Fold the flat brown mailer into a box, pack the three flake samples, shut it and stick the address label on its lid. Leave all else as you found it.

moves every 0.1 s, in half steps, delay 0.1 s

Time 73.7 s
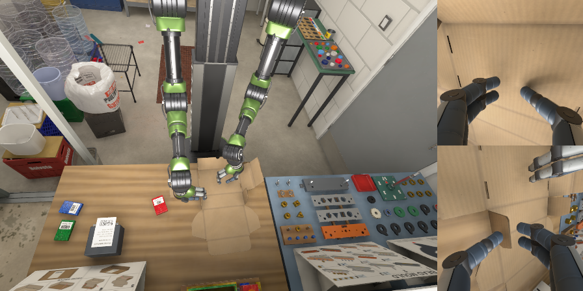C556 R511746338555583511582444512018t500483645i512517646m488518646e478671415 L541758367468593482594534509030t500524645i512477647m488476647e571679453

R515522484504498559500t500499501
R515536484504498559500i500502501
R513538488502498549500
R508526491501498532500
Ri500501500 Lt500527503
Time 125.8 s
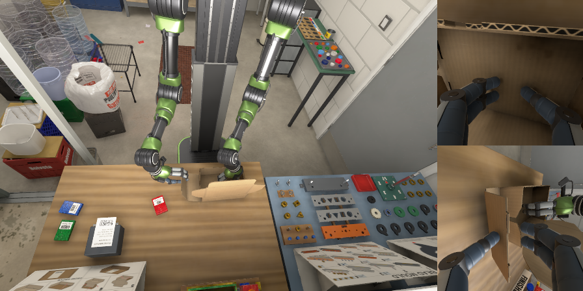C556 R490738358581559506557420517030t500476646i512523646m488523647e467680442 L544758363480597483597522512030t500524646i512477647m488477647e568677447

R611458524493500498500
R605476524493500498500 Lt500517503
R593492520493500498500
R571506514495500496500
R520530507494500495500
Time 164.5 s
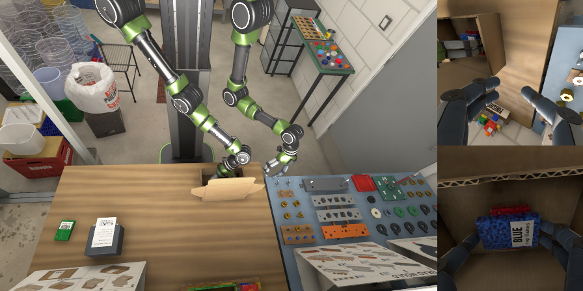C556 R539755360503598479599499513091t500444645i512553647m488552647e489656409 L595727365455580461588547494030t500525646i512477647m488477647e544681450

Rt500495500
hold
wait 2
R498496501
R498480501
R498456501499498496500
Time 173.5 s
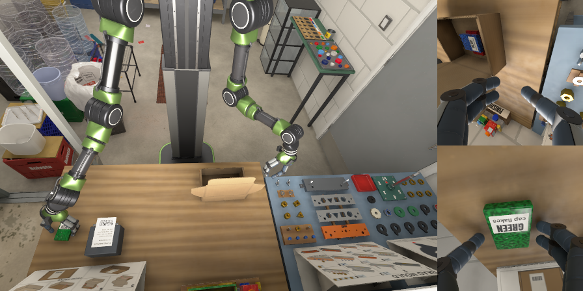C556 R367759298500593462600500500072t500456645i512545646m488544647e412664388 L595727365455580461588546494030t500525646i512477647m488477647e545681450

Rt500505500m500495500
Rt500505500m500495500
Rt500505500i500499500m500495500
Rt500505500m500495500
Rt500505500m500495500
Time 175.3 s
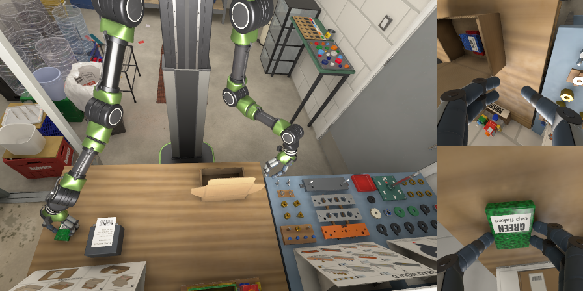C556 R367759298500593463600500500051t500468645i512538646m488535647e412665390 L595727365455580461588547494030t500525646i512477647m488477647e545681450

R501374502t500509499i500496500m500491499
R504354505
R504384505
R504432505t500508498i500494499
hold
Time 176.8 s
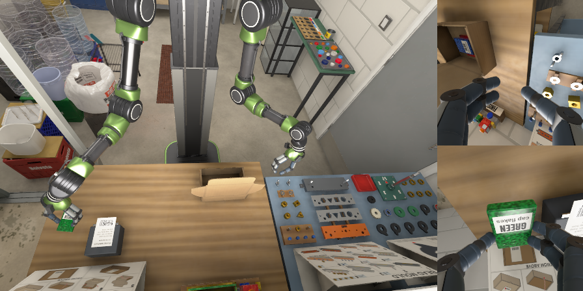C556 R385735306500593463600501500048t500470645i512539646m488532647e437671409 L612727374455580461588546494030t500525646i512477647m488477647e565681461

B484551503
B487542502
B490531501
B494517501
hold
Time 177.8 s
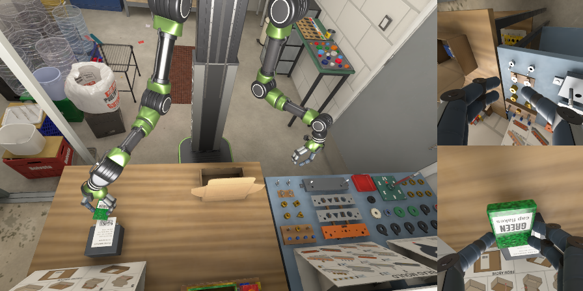C556 R408735315500593463600500501048t500470645i512539646m488532647e456671417 L635727386456581461589546495030t500525646i512477647m488477647e584681471

hold
hold
hold
R548502497503498500500
R601502494504498499500
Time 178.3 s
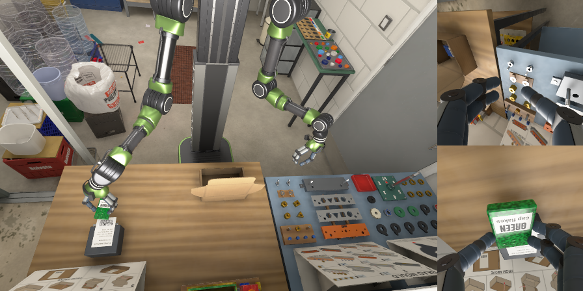C556 R409735316500593463600501501048t500470645i512539646m488532647e457671417 L636727386455580460588547495030t500525646i512477647m488477647e584681471

R643502500506498501500
R656502511506500501500
R659504526507500502500
R655502536506502501500
R650502547506502501500
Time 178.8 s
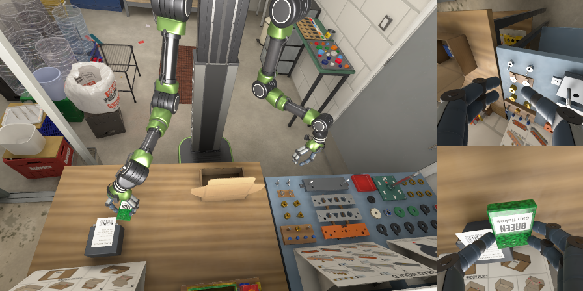C556 R437736317499594467600502502048t500470645i512539646m488532647e468675422 L636727386456580460588546495030t500525646i512477647m488477647e584681471

R646498555504504502500
R644496565504504505500
R641492574502506506500
R636490585500506507500
R628486594499506506500
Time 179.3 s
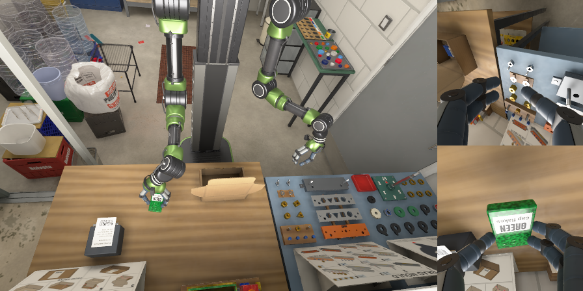C556 R467735329495595469600505499048t500470645i512539646m488532647e476678434 L635727386456580460588546495030t500525646i512477647m488477647e584681471

R618484604499506506500
R612484609499504506500
R619492598499496506500
R627500580500484503500
R641506554498476497500
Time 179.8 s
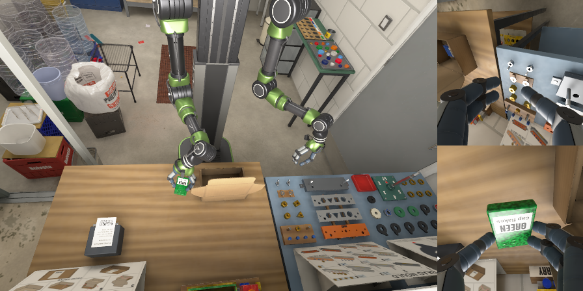C556 R493733350489594467599510497048t500470645i512539646m488532647e478680445 L636727386455580460588546495030t500525646i512477647m488477647e584681471

R648508537497472490500
R652508526498476481500
R653504520498480474500
R648500524499484468500
R636508528499488468500
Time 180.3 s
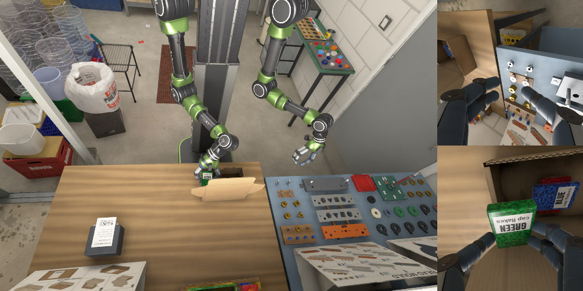C556 R523734357504594465599501513048t500470645i512539646m488532647e483680444 L636727386455580460588547495030t500525646i512477647m488477647e584681471

R597550522498496484500
R554592515497504502500
R520594507498506511500
R505568504498504511500
R500540503500502507500
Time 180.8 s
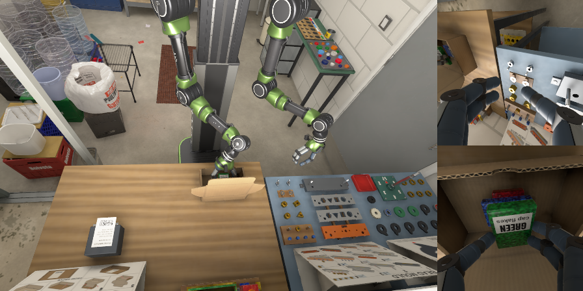C556 R539747360508593463599497514048t500470645i512539646m488532647e490678440 L636727386455580460588547495030t500525646i512477647m488477647e584681471

R497528502499502506500
Rt500507499i500493499
R497512502m500493499
hold
hold
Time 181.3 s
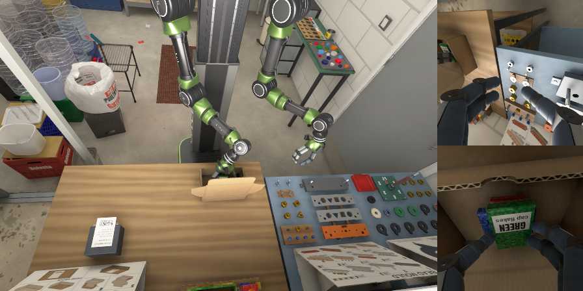C556 R540750360506592462599499513049t500469645i512538646m488532646e492677439 L636727387455580460588547495030t500525646i512477647m488477647e584681471

R494510502
hold
Rt500504499i500497499m500497500
Rt500501500i500500501m500499500
Rt500498500i500502500m500501500
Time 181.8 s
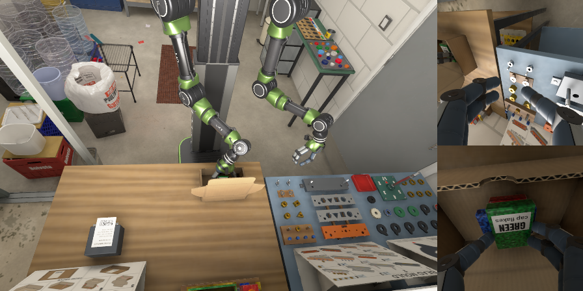C556 R540750360506592462599498513049t500469645i512538646m488532645e491677439 L636727386455580460588547495030t500525646i512477647m488477647e584681471

Rt500497500i500503500m500503500
Rt500496500i500504500m500505501
Rt500489500i500508500m500510502
Rt500487500i500508500m500516502
Ri500504500m500517502
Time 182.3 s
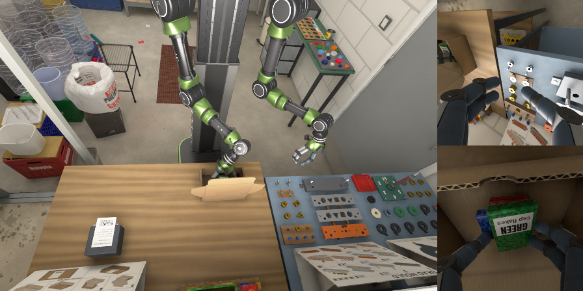C556 R539751360506593463599499513067t500459646i512546646m488539646e492677439 L636727386455580460588547495030t500525646i512477647m488477647e584681471

Rm500514501
Ri500498501m500509501
hold
Ri500497500m500501500
R497480502500500497500i500498500m500498500
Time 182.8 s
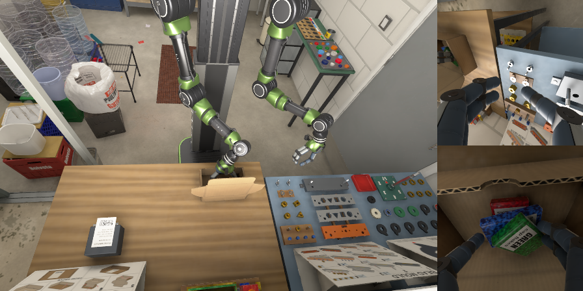C556 R539752360505593463599500513080t500453645i512547647m488554647e492677439 L636727386455580460588547495030t500525646i512477647m488477647e584681471

R496446501501498494500i500499500m500496500
R496414501500496487500m500495500
R496396501503492480500m500494500
R496410501502490479500m500495500
R496440501
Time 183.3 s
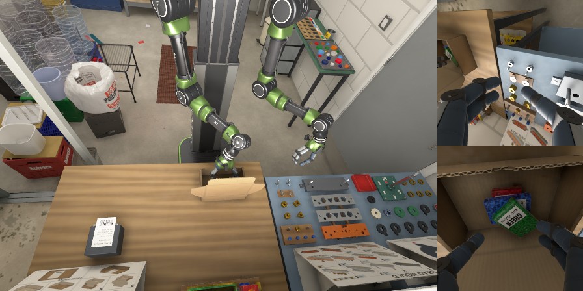C556 R539737360515592464598490516076t500453645i512546647m488548647e486679443 L636727386455580460588547495030t500525646i512477647m488477647e584681471

Rm500498500
R498490501500500497500
hold
hold
R456488498500496490500t500504500i500496500m500496500 L468492477498514501500t500503500i500496500m500496500
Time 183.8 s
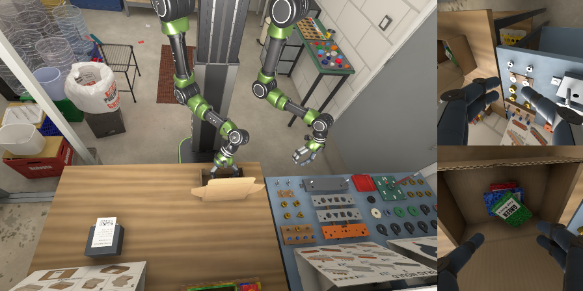C556 R539733360518592465598487517076t500453645i512546647m488546647e485679444 L636727386455580460588547495030t500525646i512477647m488477647e584681471

R412476496500492480500t500512500i500488500m500488500 L436484451498530501500t500504500i500495500m500495500
R376466495501488474500t500512500m500488500 L411480432497542502500
R365460494501488472500t500512500i500488500m500488500 L401476424497546502500
R364460492500488470500t500501500i500499500m500499500 L398478424497548502500
R367460492498488471500t500505499i500496499m500496499 L400478423495548504500
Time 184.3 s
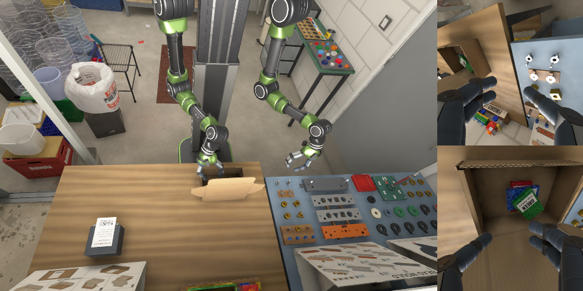C556 R518727358536588468593471524050t500466645i512533647m488533647e472681456 L620724374446579472583547472039t500529646i512472647m488472647e587681465

R374460485498480471500t500505500i500495500m500495500 L400478423496548505500
R385462476500470473500t500505500m500495500 L402478423496546505500
R410468463502458479500m500496500 L401478422496546505500
R435476454501448484500t500503500i500497500 L401478422497546502500
R462482446500442490500t500500501i500499500m500500501 L400478420495548504500
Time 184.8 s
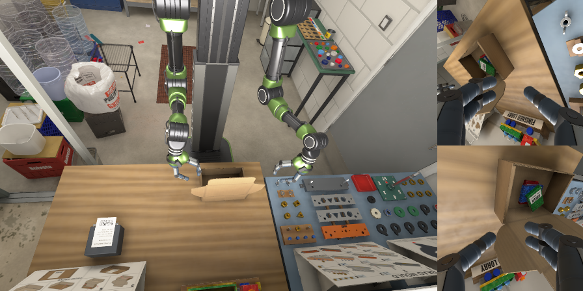C556 R497720353557579480578454543041t500471645i512529647m488529646e472681456 L599720358437577491568549445039t500529646i512472647m488472647e590678452

R481486444500440493500t500500501m500499500 L405478426497546502500
R492488443498438494500t500499500 L432484449497532502500
R501490444498438497500
R504490445498438497500 L485494494
R506490448498442497500
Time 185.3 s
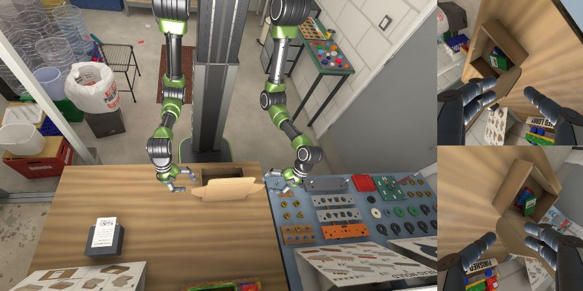C556 R495718341564577507550452572040t500471646i512528647m488528646e471679436 L586717348436576503554548431039t500529646i512472647m488472647e590675442

R505492464498458497500
R503494480499476498500
hold
hold
hold
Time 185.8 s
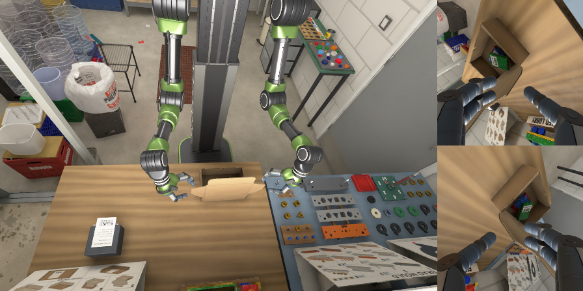C556 R496717337562576519535451580040t500471645i512528647m488528646e470676426 L586717348435576503554548431039t500529646i512472647m488472647e590675442

hold
hold
R501500502
hold
R501500502
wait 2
R523498508500506500500 L478498501500496500500
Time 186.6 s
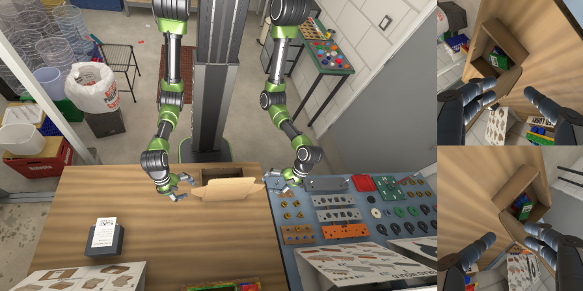C556 R496717337562576519535451580040t500471645i512528647m488528646e471676426 L586717348435576503554548431039t500529646i512472647m488472647e590675442

R546498511500512500500 L457498500500490500500
R558498514500520500500 L446498501500480500500
R555498514500528500500 L448498501500472500500
R542496513498536501500 L460498503498464501500
R531498512500540500500 L470498503498460501500
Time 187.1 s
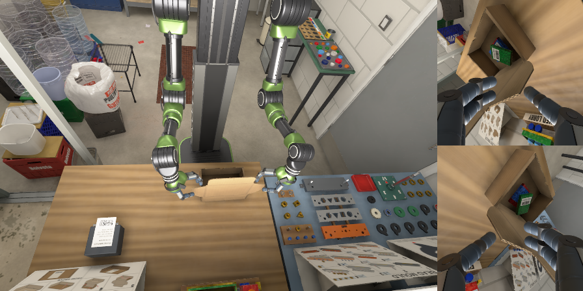C556 R506717338564576509547452574040t500471645i512528647m488528646e473678432 L577717347436576494563548440039t500529646i512472647m488472647e586677446

R523498510500544500500 L475500504500458500500
R520500510500546500500 L479500506500454500500
R515498514498556501500 L483498510500446500500
R512498519498566501500 L485498516500434500500
R509498526500572500500 L484498522500428500500
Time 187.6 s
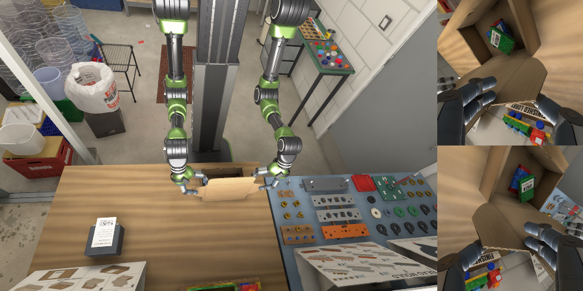C556 R509717340563577489568452556040t500471645i512528647m488528646e474680439 L573717348441576474579548462039t500529646i512472647m488472647e583679453

R512498526500574500500 L482498523499426498500
R514498525500572500500t500501500 L481498522499428498500
R517498522500570500500t500502500 L479498518500430500500t500499499
R520498520500564500500 L477498512500436500500
R522500516500560500500t500503500m500501501 L476498511500440500500t500498499
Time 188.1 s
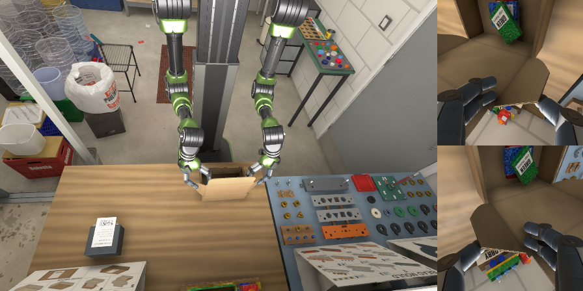C556 R512717344548577457587452512041t500469646i512528647m488527646e474681451 L570717351464577447587548509041t500531646i512472647m488474646e580681464

R524500515500552500500m500502501 L474500509500446500500
R526500515500546500500t500504499 L472500509500452500500t500497500m500497501
R527500512500538500500 L469500506501462502500
R530500510502532499500m500502501 L470500503501470502500t500497500
R529500508502524499500 L470500500501478502500t500496500
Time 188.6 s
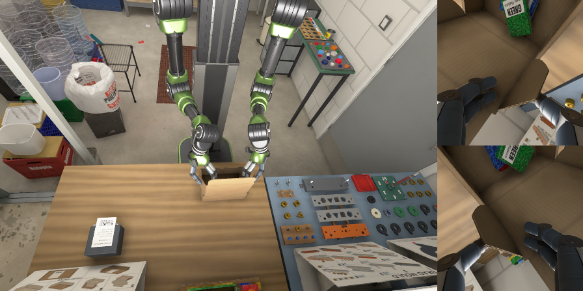C556 R516717346532577444587453486040t500470645i512528647m488528647e475681451 L566717352482576438581547535041t500530646i512472647m488472647e579681464

R528500507502516499500t500503500m500501500 L471500502501484502500m500499500
R521500504500510500500 L478500501
Rt500503500 L486498501500496500500m500501500
hold
Lt500498499
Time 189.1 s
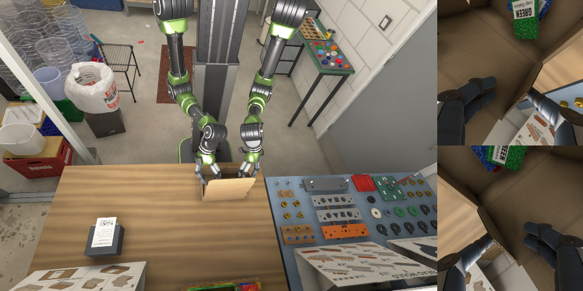C556 R519717347526577441585453477039t500471646i512528647m488527647e476681449 L562717352488577437577547542040t500529646i512472647m488472647e578680462

R504498502
hold
R502498503502496499500t500501500i500495500m500495500 L498500501501504502500t500499500i500505500m500506500
R502500503502490499500 L500500503501508502500
R501500504502486499500t500501500i500495500m500495500 L500498503501512502500t500499500i500505500m500506500
R501500504502484499500i500495500m500495500 L501498504500514500500t500499500i500505500m500506500
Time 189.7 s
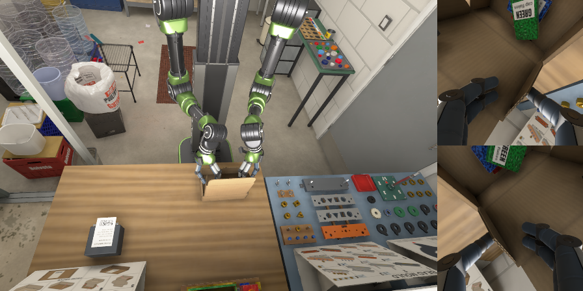C556 R519717347529577443586453480036t500471646i512524647m488523647e476681449 L562717352485577438578547540036t500530646i512477647m488477647e578680462

R501500504500484500500i500495500m500495500 L501498504500514500500i500505500m500506500
R500500503500484500500i500495500m500495500 L501500504500516500500t500499500i500505500m500506500
R500500503500484500500i500495500m500495500 L500500503498516501500t500499500i500505500m500506500
R498498504499484498500i500495500m500495500 L500500503498516501500i500505500m500506500
R499498506499484498500i500495500m500495500 L501500504500516500500i500505500m500506500
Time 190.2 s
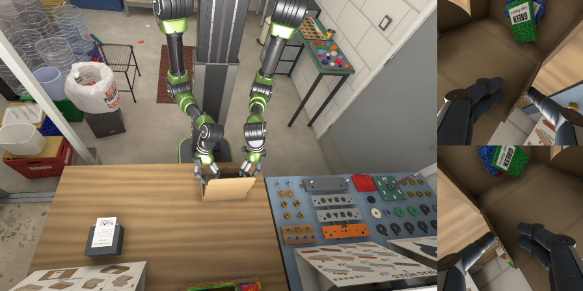C556 R519717348535577447588453490029t500471646i512517647m488517647e475681451 L562717353478577440582548531029t500530646i512483647m488485647e578681464

R499498506499484498500i500494500m500495500 L501500504500516500500i500505500m500506500
R499500506500486500500i500494500m500495500 L499500506500516500500i500506500m500506500
R500500503500486500500i500494500m500495500 L498498504500516500500i500506500m500506500
R500500503500484500500i500494500m500495500 L498498504500516500500i500506500m500506500
R500498503500484500500i500494500m500495500 L501498504498514501500i500506500
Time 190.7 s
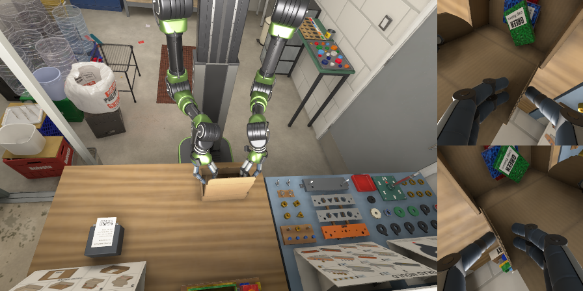C556 R519717348541577450588453499022t500470646i512509647m488510647e474681452 L562717354472577443585547522021t500531646i512491647m488494647e579681465

R499498506500484500500i500495500m500495500 L501500504498514501500t500497499i500501499m500502499
R499498506500484500500t500505499i500498499m500498499 L501500504498514501500t500493498i500503498m500504497
R498500504500484500500t500510497i500496497m500496497 L500500503500516500500t500489497i500505497m500506496
R500500503500486500500t500513496i500494496m500495496 L498498504500516500500t500488497i500506497m500507497
R500498503499488498500t500508498i500498498m500498498 L500498503500514500500t500491498i500504498m500504498
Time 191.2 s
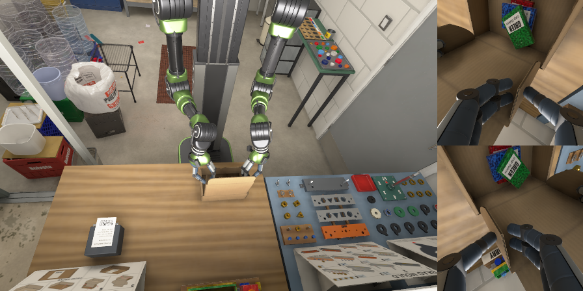C556 R519717349546577456588453509010t500476644i512503645m488504644e474681453 L562717354466577446587548512009t500525644i512497644m488500644e579681466

Rt500503499i500500501m500500501 Lt500498500i500500501m500500501
Rt500501500i500501501 L500498503t500499500m500499501
Li500500501m500500501
Rt500503500m500499500 Lt500498500
hold
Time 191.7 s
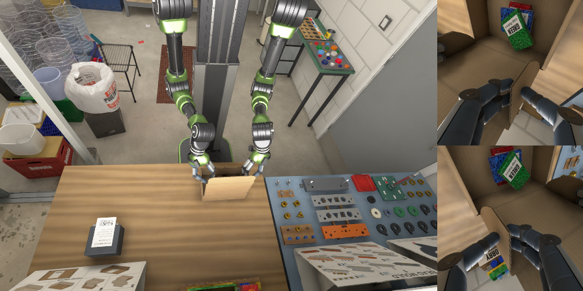C556 R519717349548577457587452512009t500477645i512502645m488503645e473681453 L562717354464577447587548509007t500524644i512498645m488501645e580681466

Ri500499500 Lt500497500m500501500
hold
Rt500504499m500499500 Li500501500m500501500
Ri500499500 Lt500496499
Lm500501500
Rm500499500 Li500501500
hold
hold
Ri500499500 Lm500501500
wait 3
Lt500496499
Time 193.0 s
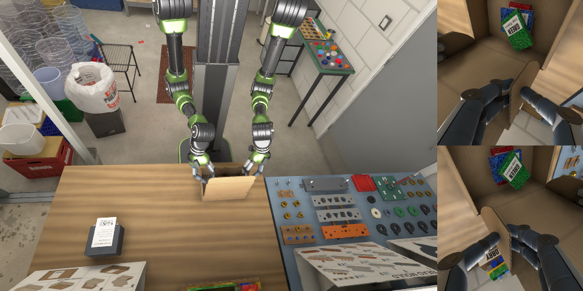C556 R519717349548577457587452512007t500477645i512500645m488502645e473681453 L562717354464577447587548509005t500523645i512499645m488502645e580681466

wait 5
Li500501500
hold
hold
hold
Lm500501499
hold
hold
Lm500502500
Lt500495499i500501499m500502499
Lt500494499m500503499
Li500502499
Lt500493498i500502499m500504498
Lt500492498i500503499
Lt500491497i500504498m500505497
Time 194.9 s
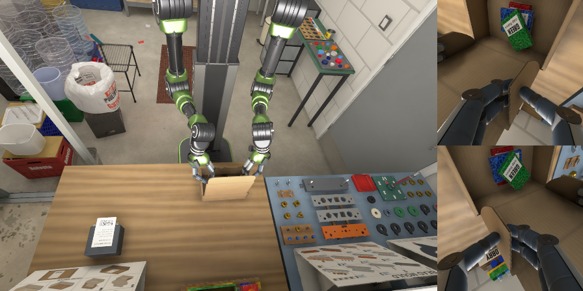C556 R519717349548577457587452512006t500477644i512500645m488502645e473681453 L562717354464577447587548509002t500522644i512501644m488503645e580681466

hold
hold
Rm500499500
Rt500504500
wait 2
Rt500504499i500499500m500499500
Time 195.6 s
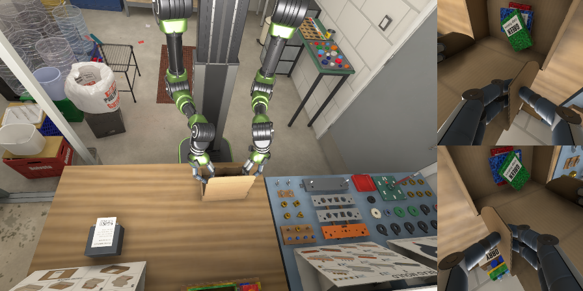C556 R519717349548577457587452512005t500478645i512500645m488501645e473681453 L562717354464577447588548509002t500521644i512501644m488503645e580681466

R502500503
R501504512494500499500t500504499i500498500 L497504512493500500500
R499512526486500498500 L495512526486500498500
R497520540480500497500t500504499m500499500 L494518539479500498500
R495522546475500496500i500498499 L494520545475500496500
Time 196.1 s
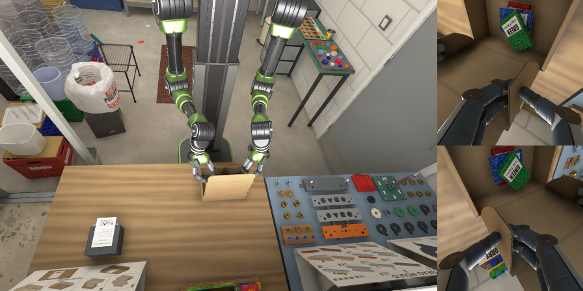C556 R519719351548574452587453514004t500479645i512500646m488500645e471681458 L561719357464574443588547506002t500521644i512501644m488503645e580681472

R495524546474498495500t500505499 L494522545473500498500
R495526544472498496500t500506498i500497498m500498499 L492524543472500496500
R496530541472500496500t500506498i500496498 L494528539473500498500
R497532540473500498500t500507498i500495497m500497498 L494532539473500498500
R496536538475500496500i500494497m500497498 L496534538473500498500
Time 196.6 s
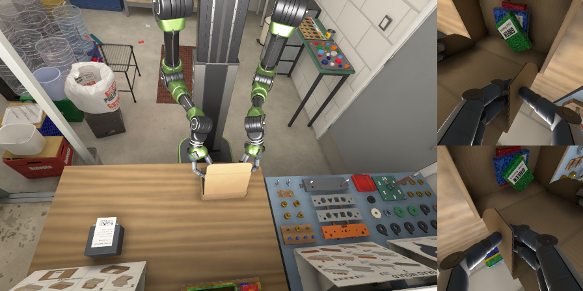C556 R517724359550562439586454523002t500481644i512500645m488499645e463679473 L560723365466563430589545498001t500520644i512501644m488503645e584680488

R498538537474498495500t500507498i500493497m500496498 L495536536473502498500
R498540534472498496500t500507498 L495538534473502498500i500505498m500506498
R498542531472498496500i500492496 L494540529473500498500
R500534523480500497500 L495532524479500498500
R501522514
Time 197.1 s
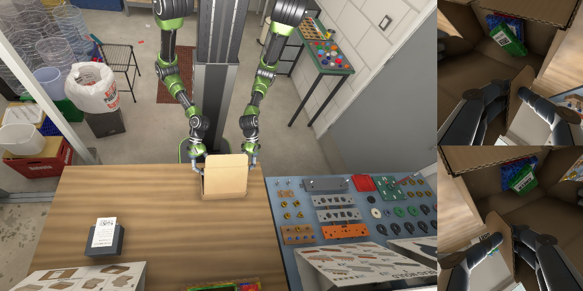C556 R517731365551549429585457532000t500481644i512500646m488498644e456677480 L560730371468550419590542490000t500519643i512501645m488503645e589678498

hold
R502504503497498500500 L498504501t500494499i500506497m500505497
hold
hold
R501502502
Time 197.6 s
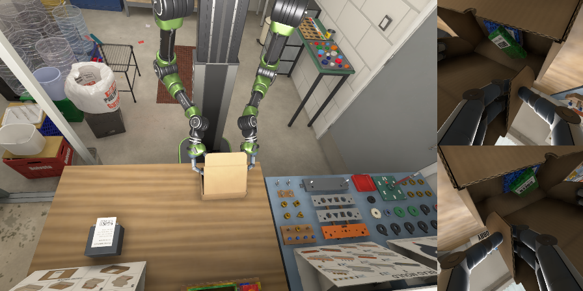C556 R517732366552547428584458533000t500481644i512500646m488498644e455677480 L559731372468548418590542489000t500520644i512501645m488504645e589678499

L500500500t500496499i500504498m500503498
L506500501t500499500i500501500m500501500
L511500502t500501500i500499500m500499500
L514500502t500503500i500498500m500498500
L516500501t500504500i500496500m500497500
L516500501t500506500i500492500m500493500
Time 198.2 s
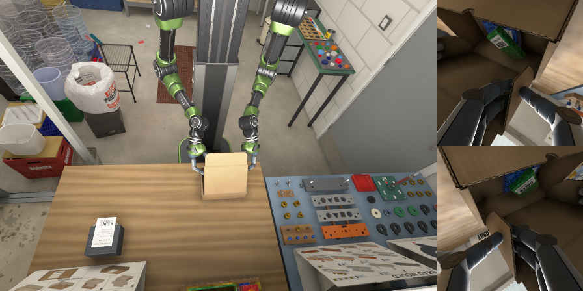C556 R517732366552547428584458533000t500482644i512499645m488499645e455677481 L561731372467548418590542489005t500522644i512499645m488501646e589677500

L513500500t500517501i500476501m500477500
L508500501t500528500i500471501m500471501
L505496506t500535499i500467501m500466501
Rt500506499m500494497 L502484526t500523500i500471501m500468501
L499472546t500509501i500480500m500477500
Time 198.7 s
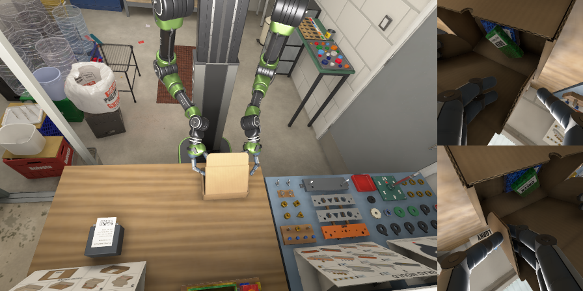C556 R517732366552547428584458533000t500482644i512498645m488500645e455677481 L563731373467548419590542489075t500557644i512464647m488466647e589677501

L500464560t500497501
L504464559502502503500t500493501
L522474543515506514500t500492500
L541482524528510524500t500494500
L553486510537514532500
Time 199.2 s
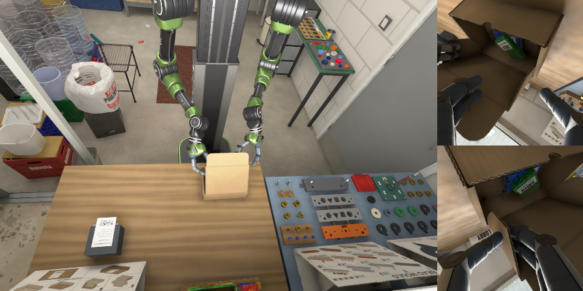C556 R517732366552547428584458533000t500482644i512498645m488500645e455677480 L566725383463552423587548490081t500551645i512453647m488453647e588673511

L555486504540516537500
L553488500540518537500
L550488500542516539500
L543492498542510539500
Rm500492496 L532494493542502539500
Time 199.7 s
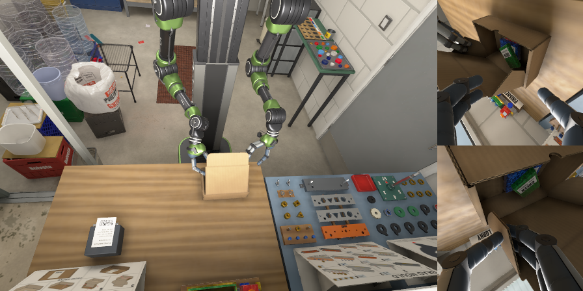C556 R517732366552547428584458533000t500482644i512498645m488500645e455677480 L576723384442559444571571500080t500549645i512453647m488452647e574678498

L520498487542492539500
L512502483540484537500
L502506479541476534500
L494508475540472533500
L488510474538468531500
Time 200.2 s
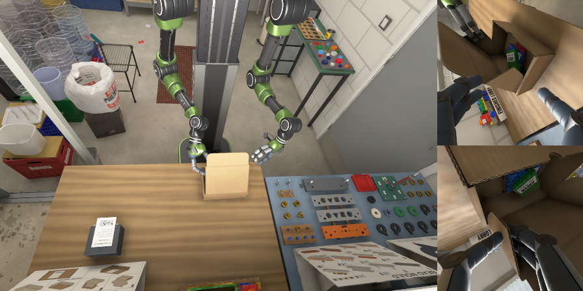C556 R517732366552547428584458533000t500482644i512498645m488500645e455677481 L578724381432556453548583529080t500549645i512453647m488452647e578681482

L484510472537466530500
L481510472536464528500
L480510473536464528500
L480510473536464528500
L480512473536464528500
